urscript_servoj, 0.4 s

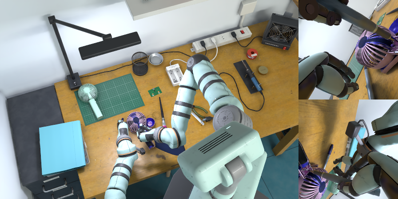R joints 58 62 -104 136 17 -103 75, 377 -232 125, 57 -58 -58, 65 75 -12, 2, tips 13 28 105, 13 49 106, 6 37 54. L joints 62 -2 -86 56 -4 -29 76, 478 -218 53, 42 -23 -88, -43 81 -41, 9, tips 12 -29 104, 17 -50 105, 4 -50 105. Torso joints 300. Camera 103 288 1460, 20 -44 -88, -91 -42 0
servoj([1.0163, 1.0763, -1.8111, 2.3671, 0.2975, -1.7987, 1.3048]) # right
rq_move(248) # right
set_thumb([0.013, 0.028, 0.105]) # right
set_index([0.013, 0.049, 0.106]) # right
set_middle([0.006, 0.037, 0.054]) # right
servoj([1.0833, -0.0334, -1.4993, 0.9756, -0.0635, -0.5120, 1.3177]) # left
rq_move(227) # left
set_thumb([0.012, -0.029, 0.104]) # left
set_index([0.017, -0.050, 0.105]) # left
set_middle([0.004, -0.050, 0.105]) # left
set_torso([0.300])

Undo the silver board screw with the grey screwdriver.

rq_move(255) # right
set_thumb([0.014, 0.036, 0.103]) # right
set_index([0.014, 0.041, 0.104]) # right
rq_move(228) # left
set_index([0.018, -0.050, 0.106]) # left
set_middle([0.004, -0.050, 0.106]) # left
